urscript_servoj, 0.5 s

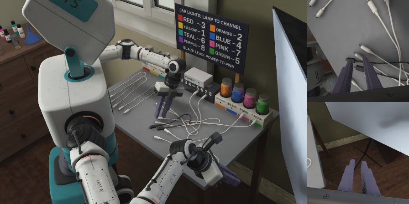R joints 115 88 -119 134 55 -60 -124, 471 -350 952, 65 0 -76, 0 -100 0, 17. L joints 67 39 -76 98 93 -101 -25, 368 171 835, -38 -4 -92, 92 10 -38, 26. Torso joints 343. Base. Camera 120 -908 1801, 16 77 -62, 96 -27 -9
servoj([2.0087, 1.5319, -2.0855, 2.3346, 0.9630, -1.0481, -2.1646]) # right
rq_move(222) # right
servoj([1.1737, 0.6807, -1.3326, 1.7110, 1.6179, -1.7706, -0.4364]) # left
rq_move(202) # left
set_torso([0.343])
set_base([0.000, 0.000, 0.0000])

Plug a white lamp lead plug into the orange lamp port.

servoj([2.0068, 1.5328, -2.0875, 2.3341, 0.9604, -1.0441, -2.1645]) # right
servoj([1.4902, 0.4969, -1.7349, 1.6086, 1.5938, -1.8389, -0.2991]) # left
set_torso([0.344])
set_base([0.000, 0.000, 0.0001])
